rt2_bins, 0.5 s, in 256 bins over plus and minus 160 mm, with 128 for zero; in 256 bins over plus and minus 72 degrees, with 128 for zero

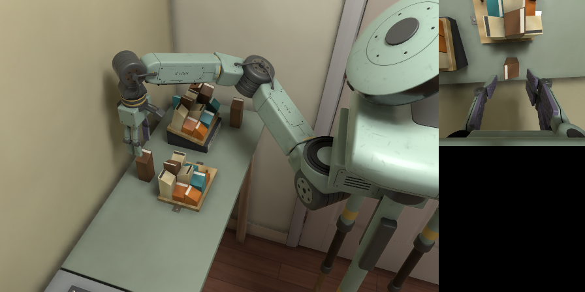R 741 -26 150, 0 0 -100, 10 99 0, 56. Base. Camera 310 713 932, 19 -70 -69, -96 -28 2

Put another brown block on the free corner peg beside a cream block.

0 129 128 97 128 128 128 136 128 128 128
